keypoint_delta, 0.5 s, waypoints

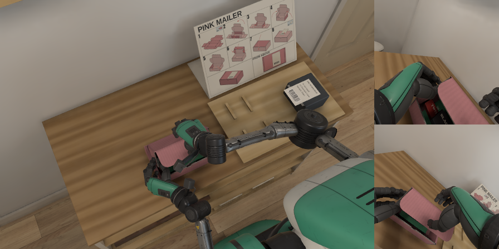R 2 1018 441, -6 99 9, -55 -11 83, 53, tips 15 13 124, 21 81 126, 4 81 126, -13 82 122, -28 83 110. L -89 1075 398, -15 35 93, 99 1 15, 0, tips 16 -39 124, 21 -53 126, 4 -53 125, -12 -56 120, -27 -49 110. Base. Camera 2004, 1 90 44, 100 -1 0

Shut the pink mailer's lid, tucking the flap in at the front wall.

R497511512508494477514508481t500500500i500500500m500500500r500501500l500500500 L501499500503501501495501500t500501500i500499500m500498500r500498500l500498500 B500500500
